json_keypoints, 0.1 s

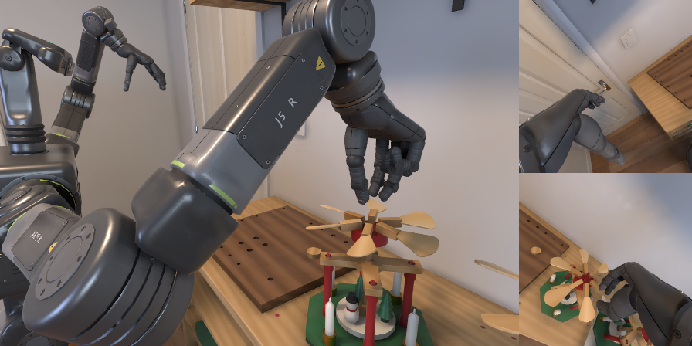R 447 -520 292, -2 -1 -100, 100 0 -2, 17, tips 15 31 125, 24 63 125, 6 62 126, -10 40 64, -22 39 57. L 330 304 452, 0 0 -100, -100 0 0, 96, tips 15 12 123, 21 -106 124, 4 -106 125, -13 -107 122, -28 -104 102. Base. Camera 113 -785 437, 49 83 -27, 86 -52 -4
{"right": {"points": [449.7, -519.3, 411.7, 428.6, -520.1, 292.2, 465.4, -519.9, 291.3], "thumb": [14.6, 30.8, 124.5], "index": [24.1, 62.6, 125.2], "middle": [6.1, 62.5, 125.6], "ring": [-9.7, 40.5, 63.6], "little": [-21.8, 39.0, 56.6]}, "left": {"points": [330.1, 304.1, 572.3, 271.8, 303.7, 452.4, 387.8, 303.8, 452.1], "thumb": [15.0, 12.0, 123.1], "index": [21.1, -105.7, 124.2], "middle": [4.0, -106.2, 125.3], "ring": [-12.5, -106.9, 121.5], "little": [-28.1, -104.4, 102.2]}, "base": [0.0, 0.0, 0.000]}

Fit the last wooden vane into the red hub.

{"right": {"points": [399.7, -521.2, 419.3, 377.6, -521.4, 299.9, 414.2, -521.3, 298.8], "thumb": [14.7, 30.2, 124.5], "index": [24.1, 62.0, 125.2], "middle": [6.1, 62.3, 125.6], "ring": [-9.7, 40.5, 65.6], "little": [-20.8, 39.0, 58.0]}, "left": {"points": [329.4, 303.6, 572.5, 271.3, 303.4, 452.5, 387.3, 303.4, 452.4]}}
